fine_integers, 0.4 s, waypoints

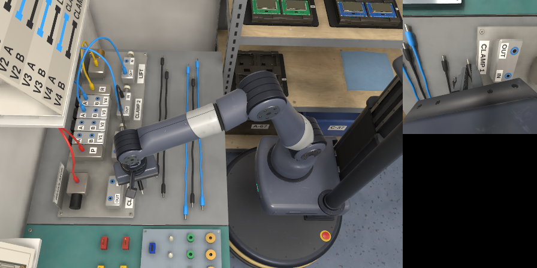R 563 153 39, -1 5 -100, 96 29 0, 11. Base. Camera 426 545 1073, -4 -48 -88, -100 1 4
56274,15270,3943,-18493,-24838,-538,1143,0,0,0

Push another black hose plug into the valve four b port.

60247,6963,9230,-19811,-26606,2236,16,-10,3,0
